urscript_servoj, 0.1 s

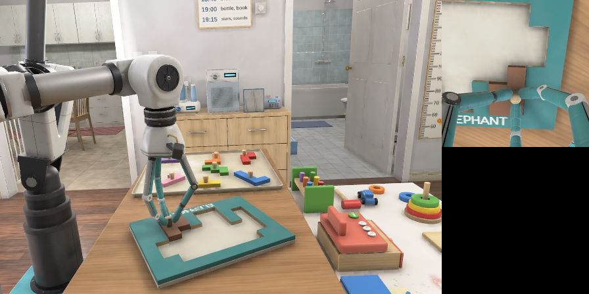R joints 138 88 -120 127 97 -93 -136, 461 -431 44, -1 5 -100, -100 8 2, 10, tips 0 -11 199, 10 6 199, -10 6 199. Torso joints 196. Base. Camera 545 -1063 366, 5 96 -27, 100 -6 -4
servoj([2.4009, 1.5350, -2.0897, 2.2179, 1.6883, -1.6241, -2.3803])
rq_move(240)
set_thumb([0.000, -0.011, 0.199])
set_index([0.010, 0.006, 0.199])
set_middle([-0.010, 0.006, 0.199])
set_torso([0.196])
set_base([0.000, 0.000, 0.0000])

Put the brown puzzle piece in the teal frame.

servoj([2.3962, 1.5362, -2.0915, 2.2213, 1.6827, -1.6191, -2.3787])
rq_move(255)
set_thumb([0.000, 0.002, 0.194])
set_index([-0.006, -0.005, 0.192])
set_middle([0.007, -0.004, 0.191])
